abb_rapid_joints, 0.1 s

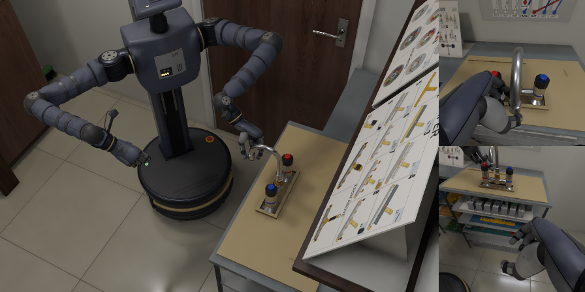R joints 95 80 -90 112 118 -55 7, 459 -251 142, -23 44 -87, 88 47 0, 20, tips 15 22 124, 15 72 125, 6 43 74, -10 41 66, -21 39 59. L joints 109 23 -107 93 58 -84 147, 667 101 167, 50 -27 -82, -47 -88 0, 17, tips 14 -24 124, 16 -68 125, 6 -44 67, -9 -40 60, -22 -40 54. Torso joints 621. Base. Camera 1636 -370 1556, -59 21 -77, 41 91 -7
T_ROB_R: MoveAbsJ [94.9,80.1,-89.7,112.4,118.4,-54.7,7.1], vmax, fine, tool0;
T_ROB_R: g_MoveTo 20.3;
T_ROB_R: Set_thumb [14.9,22.2,124.2];
T_ROB_R: Set_index [14.9,71.8,125.2];
T_ROB_R: Set_middle [6.3,43.2,74.0];
T_ROB_R: Set_ring [-9.7,40.6,65.9];
T_ROB_R: Set_little [-21.0,39.5,59.3];
T_ROB_L: MoveAbsJ [109.1,23.3,-107.5,93.3,57.8,-83.7,147.1], vmax, fine, tool0;
T_ROB_L: g_MoveTo 17.1;
T_ROB_L: Set_thumb [14.2,-23.9,124.0];
T_ROB_L: Set_index [15.7,-68.4,125.2];
T_ROB_L: Set_middle [6.4,-43.6,67.0];
T_ROB_L: Set_ring [-9.5,-40.0,59.9];
T_ROB_L: Set_little [-21.9,-40.2,53.7];
Set_torso [621.1];
Set_base [0.0,0.0,0.0];

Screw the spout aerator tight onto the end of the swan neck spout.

T_ROB_R: MoveAbsJ [95.0,80.1,-89.7,112.3,118.3,-54.8,7.1], vmax, fine, tool0;
T_ROB_R: g_MoveTo 20.1;
T_ROB_R: Set_thumb [15.0,22.1,124.2];
T_ROB_R: Set_index [15.0,71.2,125.2];
T_ROB_R: Set_middle [6.2,43.6,74.0];
T_ROB_R: Set_ring [-9.7,40.8,65.7];
T_ROB_R: Set_little [-21.7,39.5,59.7];
T_ROB_L: MoveAbsJ [109.1,34.5,-107.5,97.8,57.5,-61.1,123.7], vmax, fine, tool0;
T_ROB_L: g_MoveTo 18.2;
T_ROB_L: Set_thumb [14.4,-23.2,124.0];
T_ROB_L: Set_index [15.7,-69.6,125.2];
T_ROB_L: Set_middle [6.4,-43.6,73.0];
T_ROB_L: Set_ring [-10.5,-41.0,63.9];
T_ROB_L: Set_little [-21.0,-39.4,58.0];
Set_torso [620.1];
